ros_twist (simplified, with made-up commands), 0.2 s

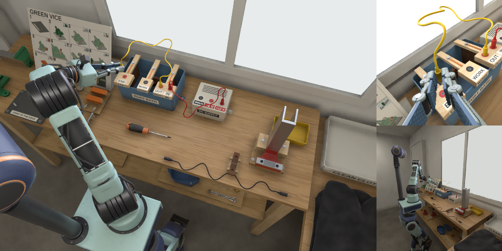R 534 243 210, 75 -47 -46, -54 -84 -1, 12. Base. Camera -104 -283 1091, 46 16 -87, 31 -95 -1

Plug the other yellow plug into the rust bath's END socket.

twist: {linear: {x: 0.012, y: 0.032, z: -0.001}, angular: {x: -0.09, y: -0.05, z: 0.15}}
gripper: {position: 0.000}
cmd_vel: {linear: {x: 0.000, y: 0.000}, angular: {z: 0.00}}
